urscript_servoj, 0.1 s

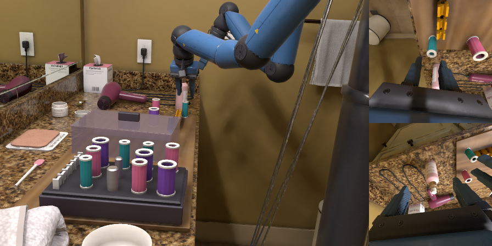R joints 49 -3 133 17 -111 -34, 355 -440 196, 39 -4 -92, 10 99 0, 94. L joints -51 32 66 19 -83 -51, 408 -294 111, -8 -40 -91, 98 -20 0, 38. Torso joints 795. Base. Camera 356 1045 399, 4 -96 -29, -100 -6 6
servoj([0.8526, -0.0527, 2.3168, 0.2905, -1.9459, -0.6010]) # right
rq_move(0) # right
servoj([-0.8819, 0.5631, 1.1570, 0.3242, -1.4515, -0.8847]) # left
rq_move(152) # left
set_torso([0.795])
set_base([0.000, 0.000, 0.0000])

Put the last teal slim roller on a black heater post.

servoj([0.8518, -0.0531, 2.3179, 0.2901, -1.9461, -0.6003]) # right
servoj([-0.8797, 0.5606, 1.1358, 0.3255, -1.4295, -0.8931]) # left
set_base([0.000, 0.000, -0.0001])
